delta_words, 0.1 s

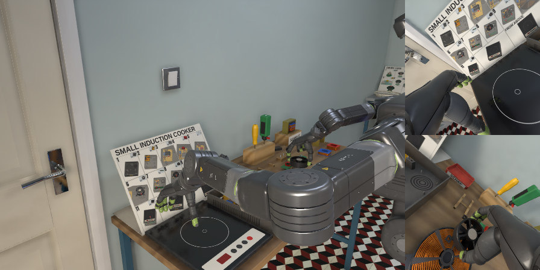R 409 524 1188, 0 100 0, -76 0 65, 69, tips 15 7 124, 24 90 125, 6 91 125, -10 43 56, -22 42 51. L -71 493 750, 0 100 0, 70 0 -71, 96, tips 15 12 123, 21 -106 124, 4 -106 125, -13 -107 122, -28 -104 102. Base. Camera 627, -1 32 95, 100 2 0

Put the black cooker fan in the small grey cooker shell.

R left 51 near 18 ccw 2 close 15t501523498i499487500m500490499r500499500l500500500 L right 0 tipaway 0 B500500500
